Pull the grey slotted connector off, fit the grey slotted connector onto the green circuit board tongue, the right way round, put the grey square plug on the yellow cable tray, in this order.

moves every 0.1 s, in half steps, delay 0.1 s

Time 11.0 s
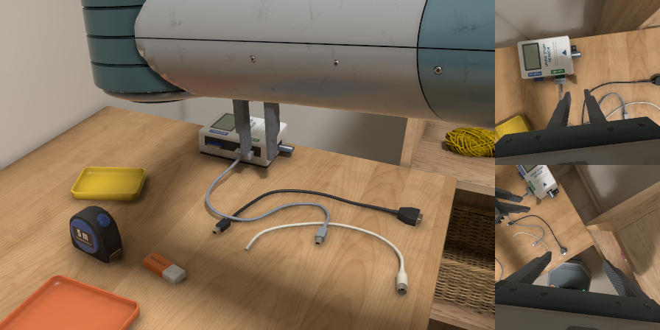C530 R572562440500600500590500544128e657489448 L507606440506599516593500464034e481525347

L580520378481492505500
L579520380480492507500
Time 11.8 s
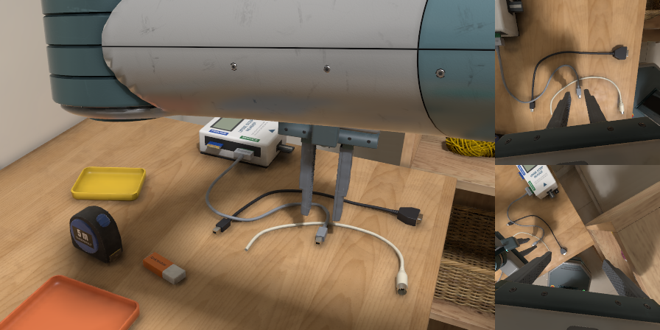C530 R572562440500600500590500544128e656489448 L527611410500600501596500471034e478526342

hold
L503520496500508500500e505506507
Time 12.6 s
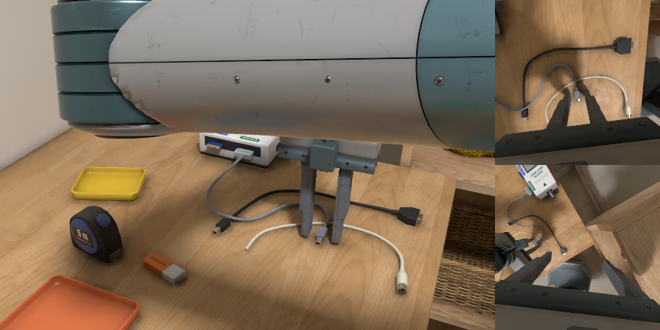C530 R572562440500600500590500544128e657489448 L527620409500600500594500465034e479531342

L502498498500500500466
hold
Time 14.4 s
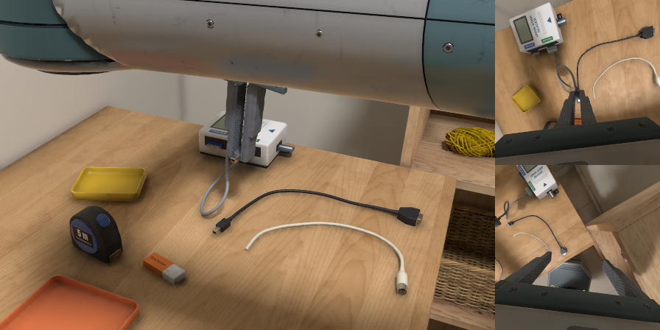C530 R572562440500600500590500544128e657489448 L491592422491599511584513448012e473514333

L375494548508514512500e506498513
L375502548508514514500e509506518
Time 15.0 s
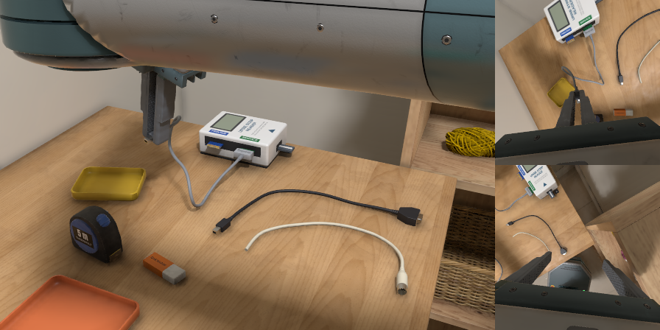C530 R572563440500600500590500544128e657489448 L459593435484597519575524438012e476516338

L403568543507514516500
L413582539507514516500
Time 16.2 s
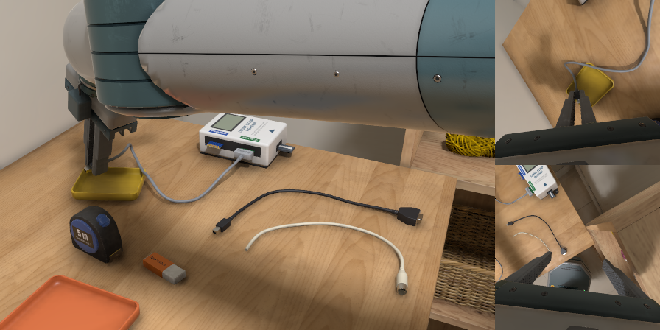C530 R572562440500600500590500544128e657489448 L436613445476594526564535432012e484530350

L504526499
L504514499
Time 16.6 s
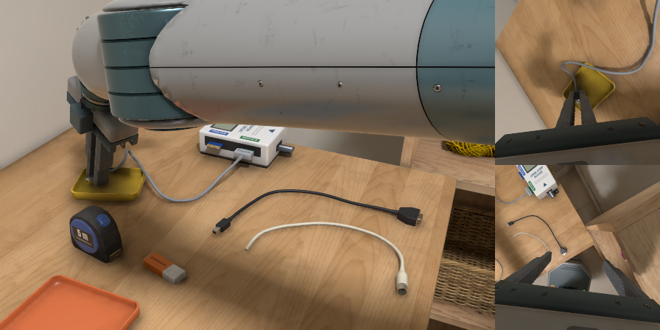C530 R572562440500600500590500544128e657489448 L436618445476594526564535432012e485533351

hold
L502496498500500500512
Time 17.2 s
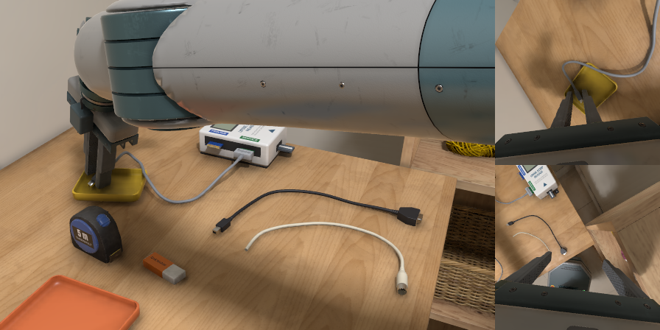C530 R572562440500600500590500544128e657489448 L436618445476594526564535432024e486533352

L510476492e492482488
L513448484502500502540
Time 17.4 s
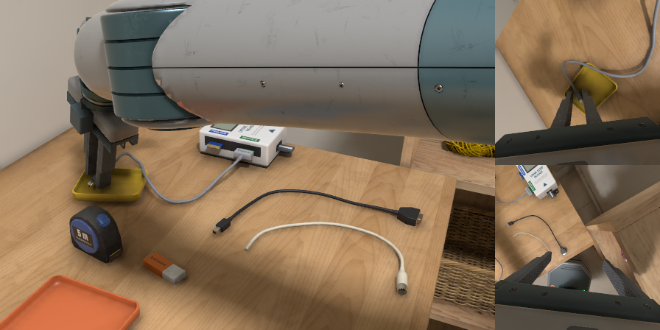C530 R572562440500600500590500544128e657489448 L436618445476594526564535432024e486533352

L515416484502500502540
L513402484500500500535
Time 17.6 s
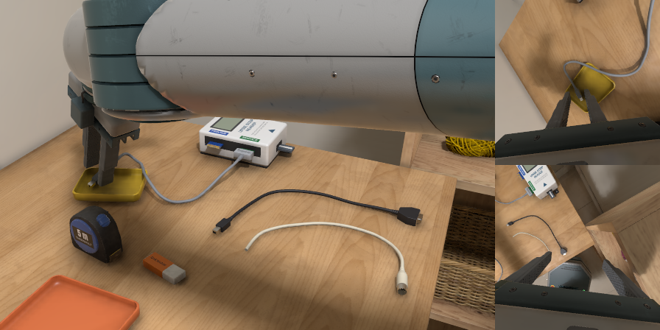C530 R572562440500600500590500544128e657489448 L437612443475593527564536432064e481528346

L512406490
L507420493
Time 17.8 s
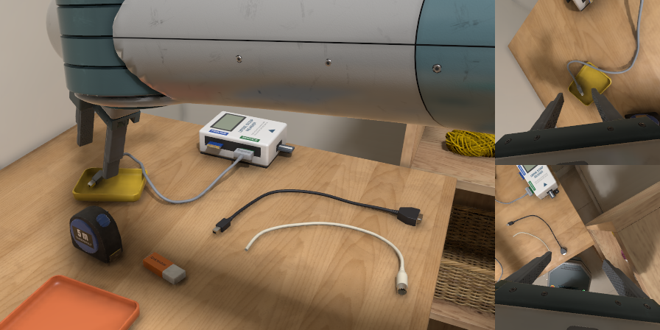C530 R572562440500600500590500544128e657489448 L438603443476593527564536432070e479523344

L505450497
L504474499
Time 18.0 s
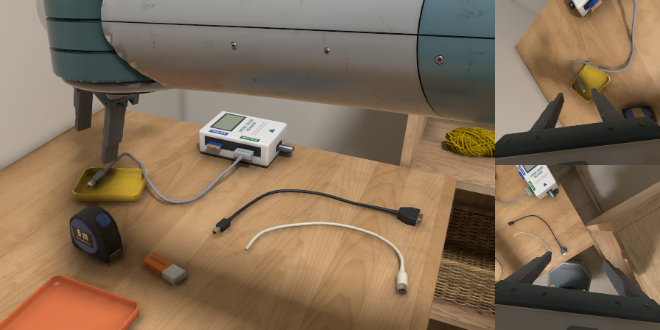C530 R572562440500600500590500544128e657489448 L438598442476593527564536432070e478521343

hold
hold
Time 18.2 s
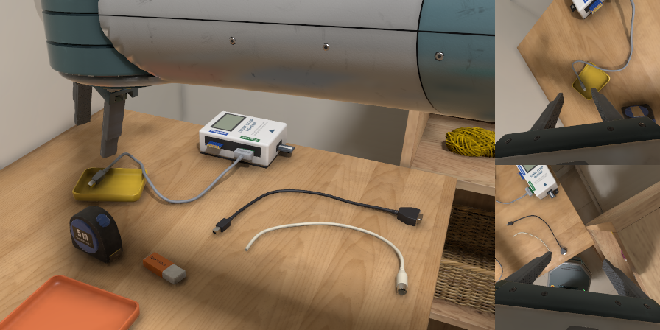C530 R572562440500600500590500544128e657489448 L438597442476593526564536432070e478520343

hold
hold
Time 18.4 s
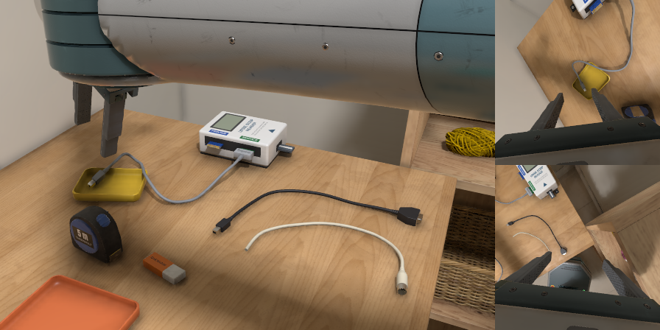C530 R572562440500600500590500544128e657489448 L438597442476593526564536432070e478520343

hold
hold
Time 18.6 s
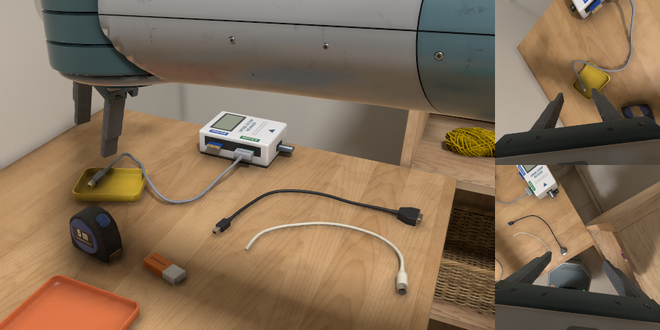C530 R572562440500600500590500544128e657489448 L438597442476593526564536432070e478520343

hold
hold
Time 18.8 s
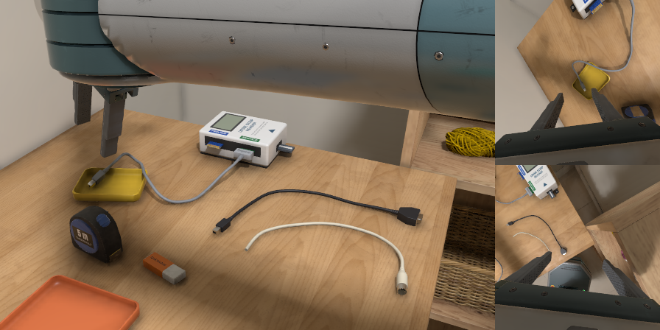C530 R572562440500600500590500544128e657489448 L438597442476593526564536432070e478520343

hold
hold
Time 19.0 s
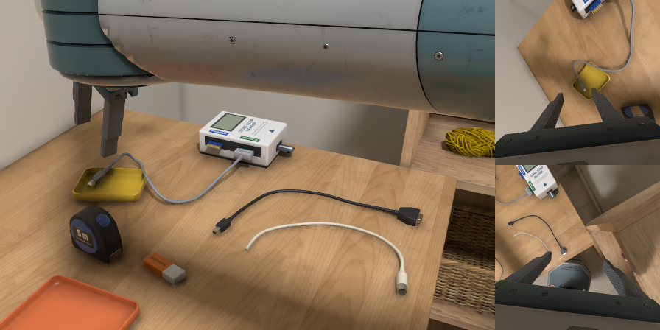C530 R572562440500600500590500544128e657489448 L438597442476593526564536432070e478520343

done
